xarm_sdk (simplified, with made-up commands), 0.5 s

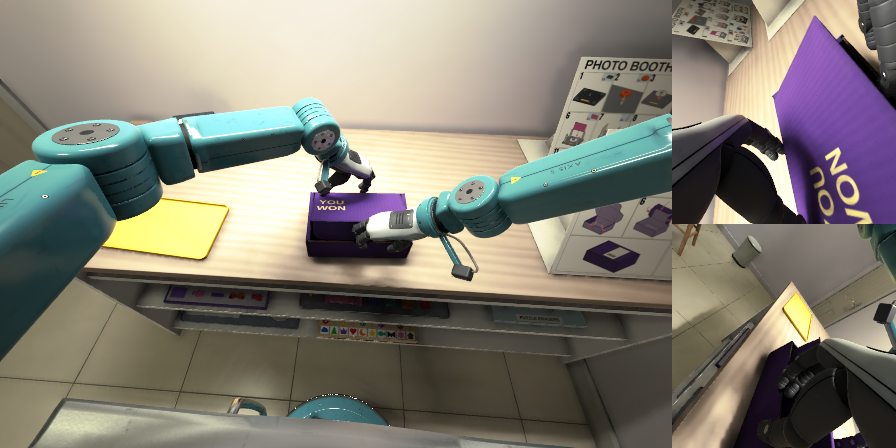R 452 -56 77, 22 9 -97, 9 99 11, 40, tips 15 19 125, 22 74 125, 4 75 126. L 593 20 79, 12 24 -96, -43 89 17, 85, tips 8 3 124, 20 -95 127, 4 -97 126. Base. Head 5 54. Camera 151 5 563, 58 5 -81, 8 -100 0
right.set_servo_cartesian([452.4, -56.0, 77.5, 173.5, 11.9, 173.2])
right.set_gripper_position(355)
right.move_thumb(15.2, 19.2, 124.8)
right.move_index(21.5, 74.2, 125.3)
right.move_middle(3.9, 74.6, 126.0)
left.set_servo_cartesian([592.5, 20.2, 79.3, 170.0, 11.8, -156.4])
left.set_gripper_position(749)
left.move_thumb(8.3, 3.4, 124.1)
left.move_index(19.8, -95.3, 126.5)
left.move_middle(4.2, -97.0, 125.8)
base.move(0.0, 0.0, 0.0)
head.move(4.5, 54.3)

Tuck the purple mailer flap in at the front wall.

right.set_servo_cartesian([450.7, -56.3, 78.2, 173.2, 13.8, 172.9])
right.set_gripper_position(358)
right.move_thumb(15.2, 19.3, 124.8)
right.move_index(21.5, 74.4, 125.4)
right.move_middle(2.9, 74.4, 125.0)
left.set_servo_cartesian([590.3, 22.3, 69.9, 172.5, 11.1, -155.9])
left.set_gripper_position(782)
left.move_thumb(15.4, 4.3, 125.2)
left.move_index(21.0, -99.4, 125.8)
left.move_middle(4.2, -99.3, 125.7)
head.move(4.5, 54.4)
